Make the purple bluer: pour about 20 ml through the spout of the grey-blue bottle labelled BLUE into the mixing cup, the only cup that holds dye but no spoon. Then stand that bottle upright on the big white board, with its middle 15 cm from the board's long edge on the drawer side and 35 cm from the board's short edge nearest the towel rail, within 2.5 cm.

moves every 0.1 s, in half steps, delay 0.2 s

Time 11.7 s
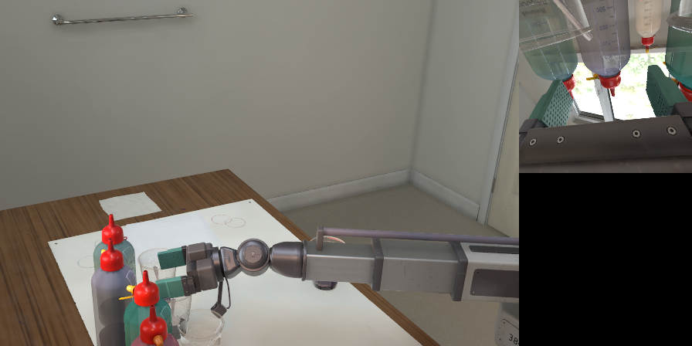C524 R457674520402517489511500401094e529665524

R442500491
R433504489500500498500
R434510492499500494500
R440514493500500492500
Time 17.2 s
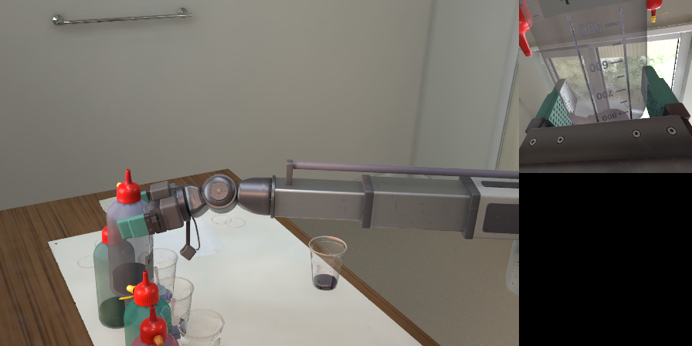C524 R445641521403522486515503401082e520630528

R590490565518474510500
R587490568518472510500
R583492571520472513500
R580492575522470513500
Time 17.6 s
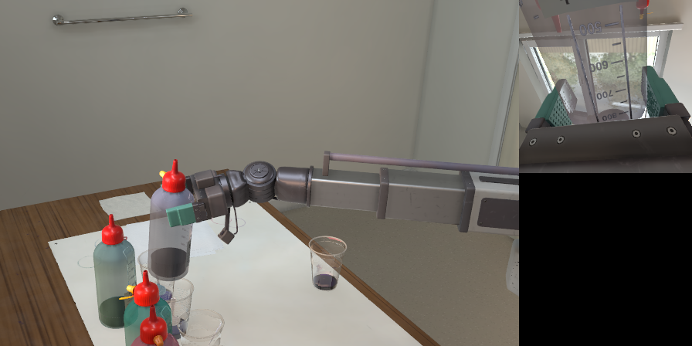C524 R465639533405518473530514406082e537630544

R574494574524470513500
R568496572524470513500
R568496572523470515500
R564496571523470515500
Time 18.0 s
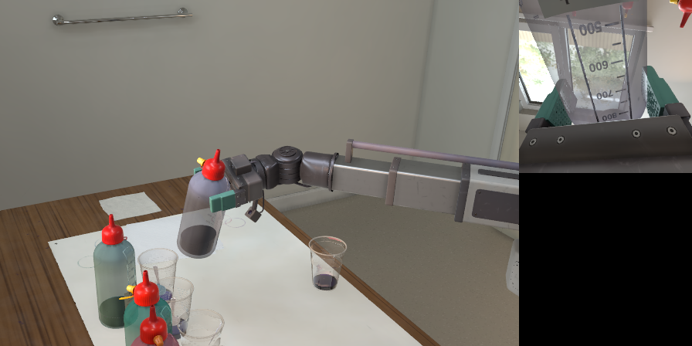C524 R481637547411515456546532417082e549630563

R562498571523472517500
R562498571523472517500
R562500571522472519500
R558500570522474519500
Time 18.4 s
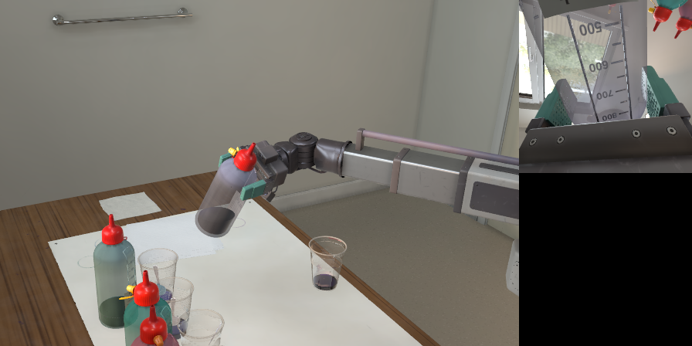C524 R494636562420513441556550434082e556630581

R557500568522474521500
R559500568522474521500
R556500563520476521500
R549500558518478520500
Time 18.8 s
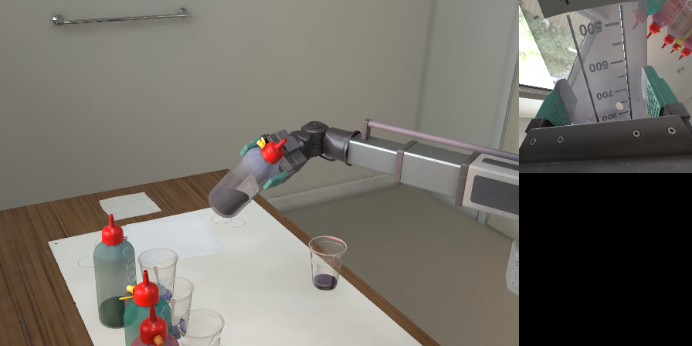C524 R507636576430512430558567454082e562630598

R539500547515482518500
R530500539512486513500
R521500527508490510500
R513500517505492507500
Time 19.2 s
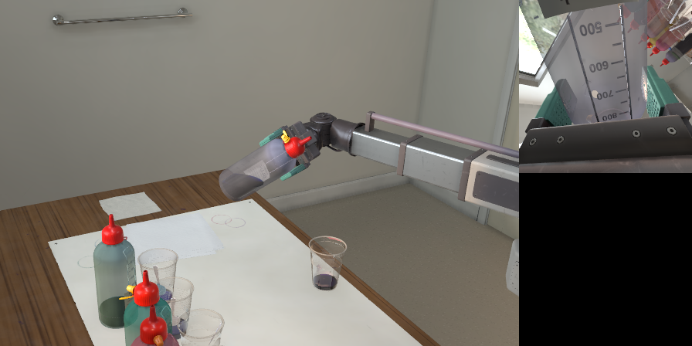C524 R517636587439512422553579470082e566630609

hold
hold
hold
hold
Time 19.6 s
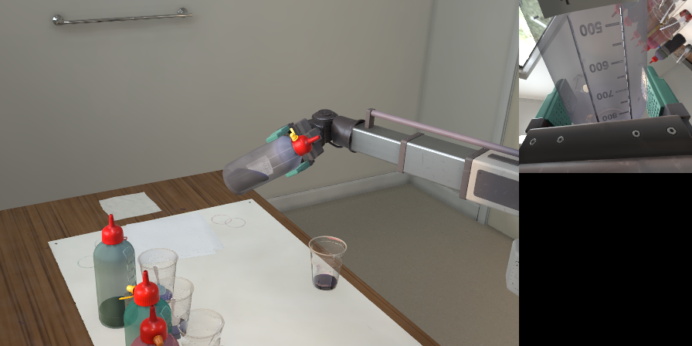C524 R519636590442512420552582475082e566630612

R500506500e502508498
R500518500e502520498
R500534500502500502500e502534498
R500546500e502542498
R500556500e500546498
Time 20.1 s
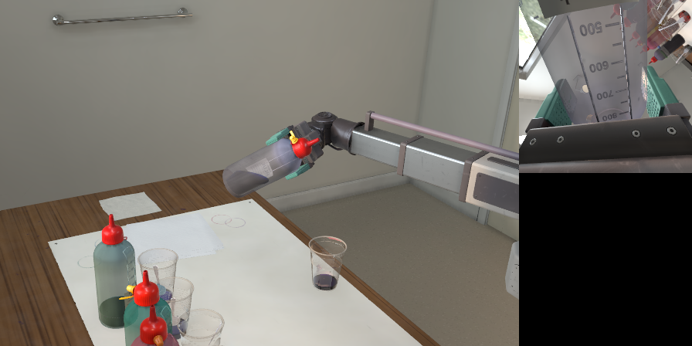C524 R519640590442512420552582475082e566634612

R500560500e500548498
R500556500e500546498
R502552500e502546498
R502552500e502546500
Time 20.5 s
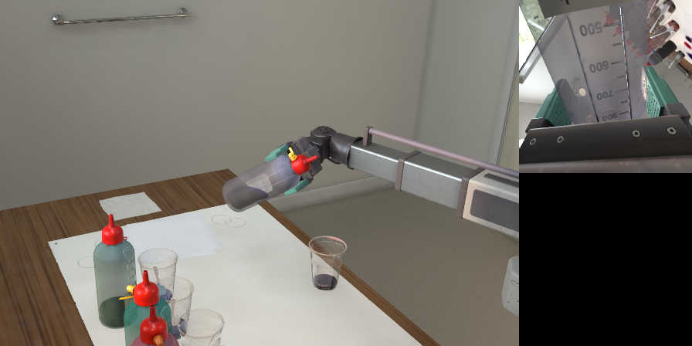C524 R519651590442514420553582476082e566644612

R500552500e500546500
R500550500e500546500
R500550500e500546500
R500550500e502546500
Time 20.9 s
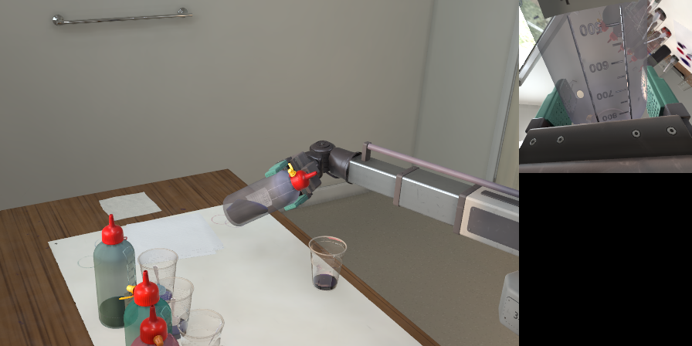C524 R519660590442514420552582476082e566654612

R500548500e500546500
R500540500e502546500
R500526500e502532500
hold
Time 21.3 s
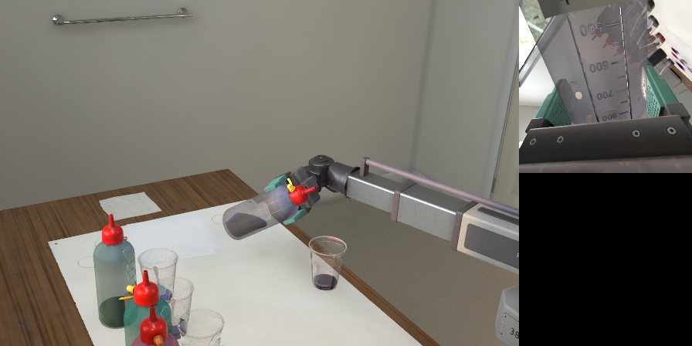C524 R519670590442513420552582476082e566664612

hold
hold
hold
R500498500503500505500
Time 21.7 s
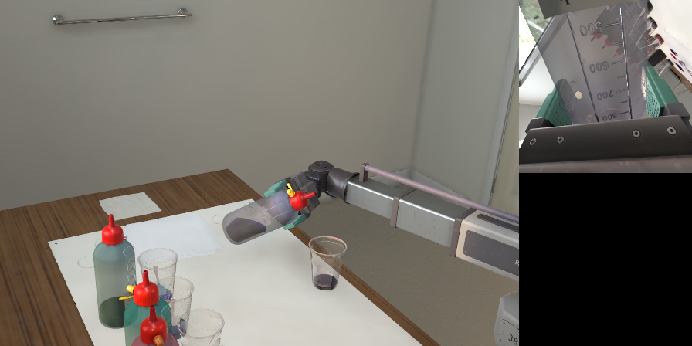C524 R519671590442512420552582475082e566665612

R500498500506500510500
R500498500512498519500
R500500500517496524500
R500500500521496527500
R500500498520496529500
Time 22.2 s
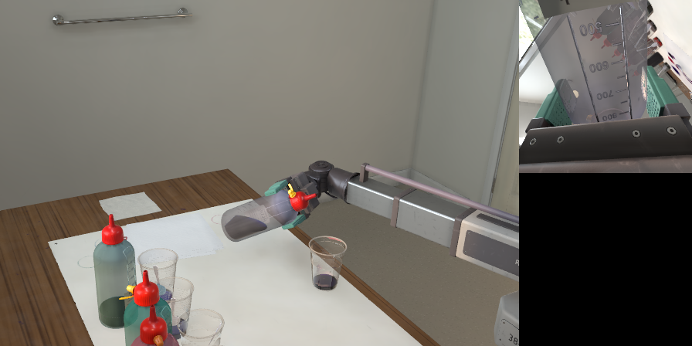C524 R519671590441512420544588481082e566665612

R503498497520496529500
R503500497522494529500
R503500497522494529500
R503498495522496529500
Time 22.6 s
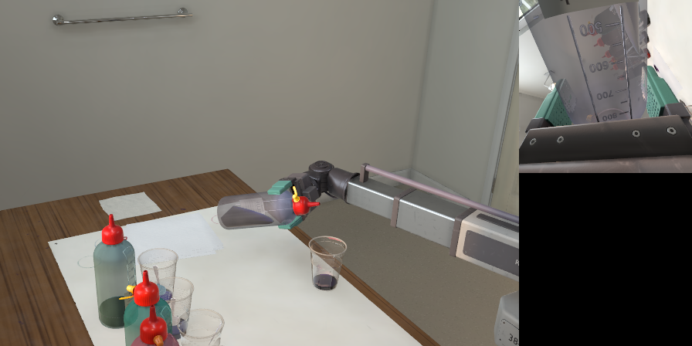C524 R519671590441512420526596495082e566665612

R505498495520496529500
R506498493520496531500
R506498493520496531500
R506496493520496531500
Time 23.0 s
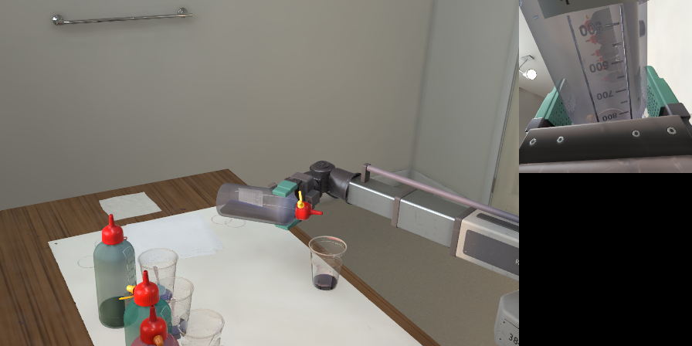C524 R520671589442512420505599511082e567665611

R508492493520496531500
R510492492518496531500
R512490490515496532500
R512490490515498532500
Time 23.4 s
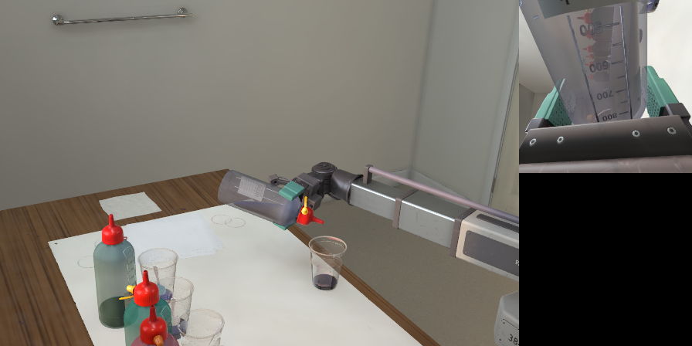C524 R521670587441510420482595525082e568665609

R514490493515498532500
R516488491515498532500
R519488490515498534500
R519488488515498532500
